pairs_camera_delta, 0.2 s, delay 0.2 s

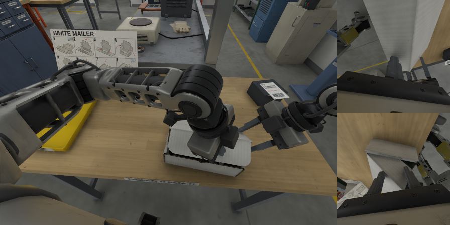R 235 79 417, -46 51 73, 18 86 -48, 52. L 128 94 348, 41 59 69, 53 -77 35, 0. Base. Head 16 49. Camera 1300, 0 -66 -75

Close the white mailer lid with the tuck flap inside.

R: position x=-1 y=+3 z=-2 rotation rx=-0.4 ry=-0.3 rz=-0.3 grip=-1 | L: position x=+0 y=+23 z=+21 rotation rx=+8.1 ry=-1.2 rz=-4.3 | base forward=+0 left=+0 turn_left=+0.0
